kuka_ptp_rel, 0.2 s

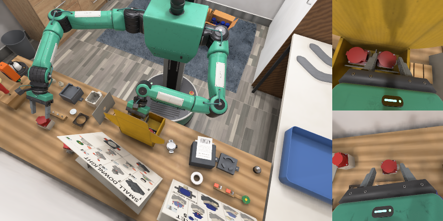R joints 96 71 -98 88 -106 52 27, 711 -546 105, 63 -5 -78, -7 -100 1, 72. L joints 75 12 -78 102 -142 90 73, 629 -72 80, 64 -11 -76, -17 -99 0, 60. Torso joints 512. Base. Camera 965 154 964, -47 -8 -88, -26 97 5

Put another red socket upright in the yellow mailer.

R: PTP_REL {A1 -2.32, A2 -1.39, A3 -0.29, A4 -2.46, A5 -0.27, A6 -2.68, A7 -0.31}
R: GRIP(71.9)
L: PTP_REL {A1 2.37, A2 0.90, A3 2.20, A4 1.30, A5 3.42, A6 1.55, A7 -2.40}
